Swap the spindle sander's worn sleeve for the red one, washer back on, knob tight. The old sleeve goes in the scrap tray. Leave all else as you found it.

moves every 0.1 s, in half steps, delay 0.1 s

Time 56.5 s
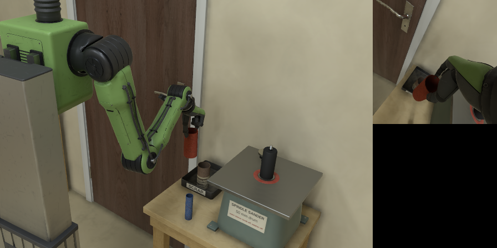C528 R514673583500600500563500578032t515514624i515577625m507545563r490543556e474658505

R550404474498530500500
R569422464500540500500
R584438457500548500500
R591450452500554500500
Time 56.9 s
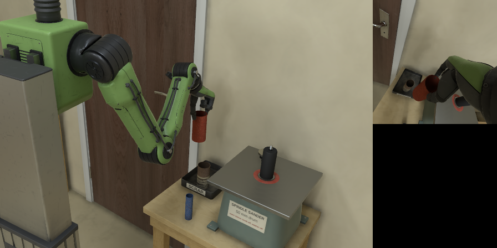C528 R525655577500600500579500561032t515514624i515577625m507545563r490543556e490651507

R595456448498556500500
R597460448498556500500
R597460448498556498500t502518497
R595462446501548494500
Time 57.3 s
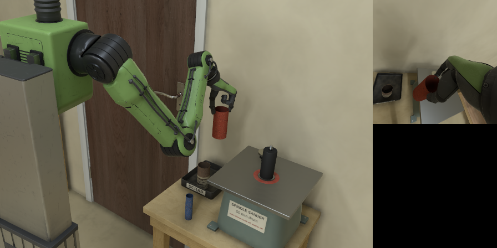C528 R544646567500600500597500525032t515514624i515577625m507545563r490543556e506642505

R595464446499542492500
R597472444499542492500
R599478444498544496500
R597490446500548502500
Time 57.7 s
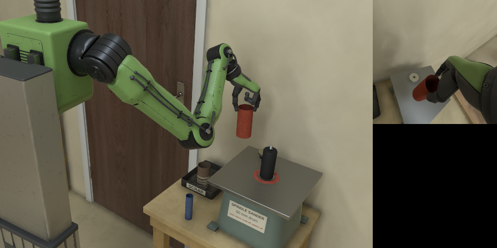C528 R564639556504600499600496493031t515514624i515577625m507545563r490543556e517632500

R591496452501550506500
R568502462504538504500
R544502474502524502500
R520500484
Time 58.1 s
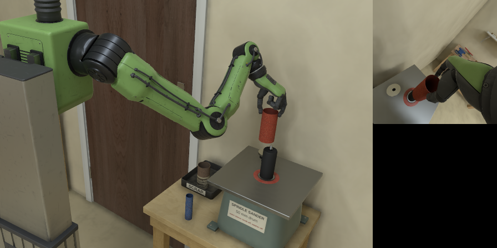C528 R581638547500600500593500463031t515514624i515577625m507545563r490543556e523625501

R505498492
R498500498500500498500
hold
hold
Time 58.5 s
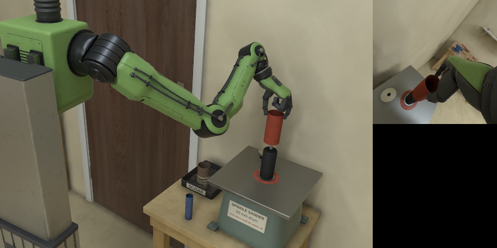C528 R582638545500600500592500460031t515514624i515577625m507545563r490543556e523625500

R500518500
R502536500500502500500
R500542500
R500536500
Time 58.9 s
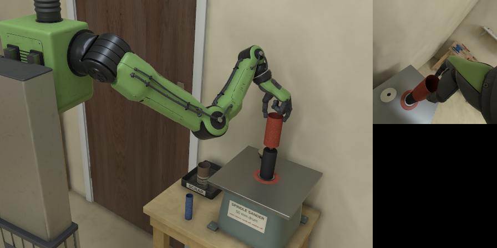C528 R583643545500600500591500460031t515514624i515577625m507545563r490543556e522627499

R500536500
R500538500500498500500
R500550500500496500500
R500562502500494500500
